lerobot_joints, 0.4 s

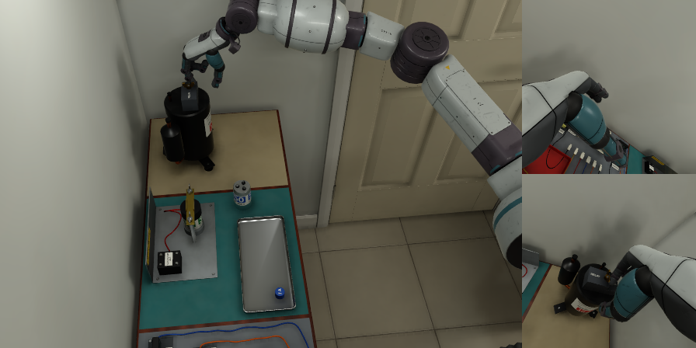R joints -22 120 59 56 101 -60 5, 874 -708 292, 0 0 -100, 98 -20 0, 26, tips 21 27 153, 21 93 155, 9 54 93. L joints 86 51 -5 124 61 -90 104, 717 279 425, 47 -77 -44, -79 -59 17, 119, tips 21 13 152, 30 -130 154, 6 -130 154. Torso joints 295. Base. Camera 717 427 1259, 0 -63 -77, -100 1 -1
{"right_j1.pos": -21.6, "right_j2.pos": 119.8, "right_j3.pos": 58.8, "right_j4.pos": 56.0, "right_j5.pos": 101.2, "right_j6.pos": -60.3, "right_j7.pos": 4.7, "right_grip.pos": 22, "right_thumb_x.pos": 21.2, "right_thumb_y.pos": 27.5, "right_thumb_z.pos": 153.2, "right_index_x.pos": 21.4, "right_index_y.pos": 93.3, "right_index_z.pos": 155.1, "right_middle_x.pos": 8.5, "right_middle_y.pos": 54.0, "right_middle_z.pos": 93.3, "left_j1.pos": 86.1, "left_j2.pos": 50.9, "left_j3.pos": -5.5, "left_j4.pos": 124.3, "left_j5.pos": 61.1, "left_j6.pos": -89.7, "left_j7.pos": 104.2, "left_grip.pos": 100, "left_thumb_x.pos": 21.4, "left_thumb_y.pos": 13.5, "left_thumb_z.pos": 151.9, "left_index_x.pos": 29.9, "left_index_y.pos": -129.6, "left_index_z.pos": 153.6, "left_middle_x.pos": 5.8, "left_middle_y.pos": -130.1, "left_middle_z.pos": 154.5, "t1.pos": 295.5, "forward.pos": 0.0, "left.pos": 0.0, "turn_left.pos": 0.0}

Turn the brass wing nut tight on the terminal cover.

{"right_j1.pos": -25.2, "right_j2.pos": 123.3, "right_j3.pos": 61.4, "right_j4.pos": 50.5, "right_j5.pos": 107.0, "right_j6.pos": -60.7, "right_j7.pos": -4.0, "right_grip.pos": 19, "right_thumb_x.pos": 21.3, "right_thumb_y.pos": 27.3, "right_thumb_z.pos": 153.2, "right_index_x.pos": 22.1, "right_index_y.pos": 85.9, "right_index_z.pos": 154.2, "right_middle_x.pos": 8.5, "right_middle_y.pos": 53.9, "right_middle_z.pos": 93.4, "left_j1.pos": 86.2, "left_j2.pos": 50.8, "left_j3.pos": -5.7, "left_j4.pos": 124.2, "left_j5.pos": 61.0, "left_j6.pos": -89.7, "left_j7.pos": 104.2, "left_grip.pos": 100, "left_thumb_x.pos": 21.3, "left_thumb_y.pos": 13.5, "left_thumb_z.pos": 151.9, "left_index_x.pos": 29.9, "left_index_y.pos": -129.6, "left_index_z.pos": 153.6, "left_middle_x.pos": 5.8, "left_middle_y.pos": -130.1, "left_middle_z.pos": 154.5, "t1.pos": 295.4, "forward.pos": -0.2, "left.pos": 0.0, "turn_left.pos": 0.0}
